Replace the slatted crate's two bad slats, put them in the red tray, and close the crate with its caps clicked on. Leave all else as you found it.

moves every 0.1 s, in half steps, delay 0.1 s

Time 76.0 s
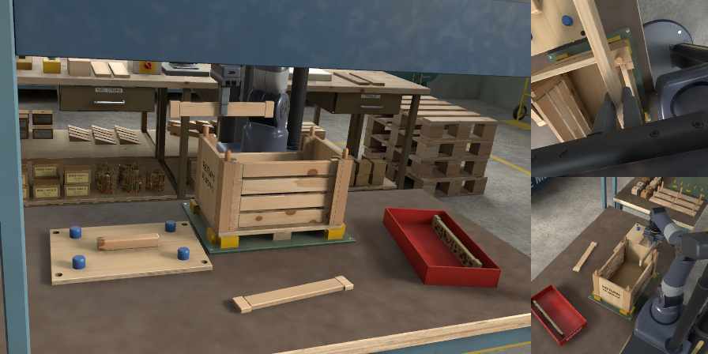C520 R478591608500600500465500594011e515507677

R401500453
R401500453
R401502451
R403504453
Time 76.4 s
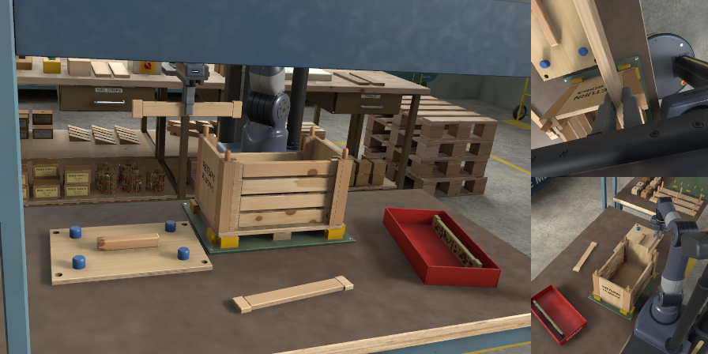C520 R457591598500600500465500594011e502509662

R407518456
R412536457
R431562467
R450586476
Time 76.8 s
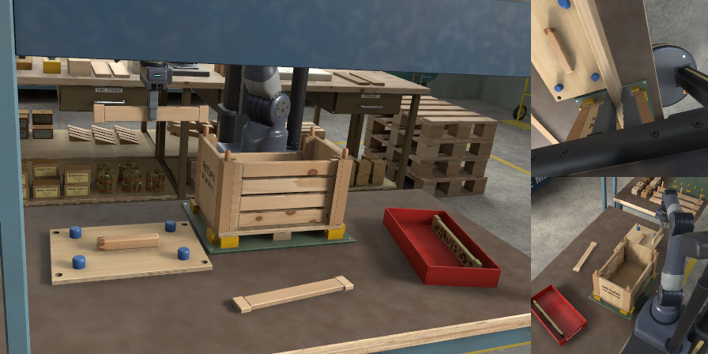C520 R437597588500600500465500594011e489516649

R472600486
R485606492
R491608495
R491606495
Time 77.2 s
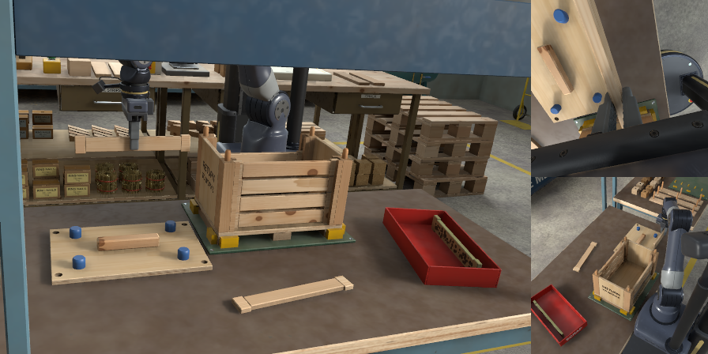C520 R431619585500600500465500594011e481522641

R491608495
R491606495
R494604497
R496594499
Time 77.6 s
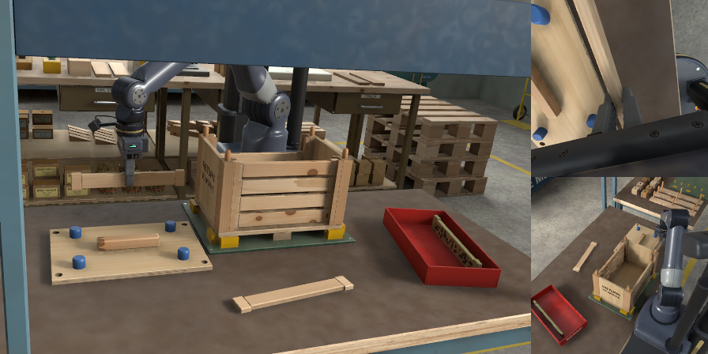C520 R429643584500600500465500594011e472532632

R500576500
R500554500
R502536500
R502524502
